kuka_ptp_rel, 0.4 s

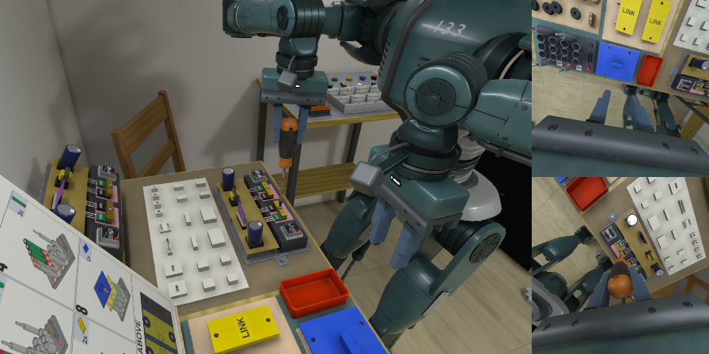R joints 89 20 -79 115 -87 100 -156, 343 -22 224, 0 0 -100, 94 -33 0, 32. L joints 97 73 -88 132 -83 95 -121, 329 275 216, 0 0 -100, 0 -100 0, 34. Torso joints 427. Base. Camera 609 520 534, -32 -76 -56, -94 35 6

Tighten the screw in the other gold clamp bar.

R: PTP_REL {A1 -0.21, A2 0.07, A3 -0.08, A4 0.06, A5 -0.23, A6 -0.07, A7 -2.71}
R: GRIP(19.8)
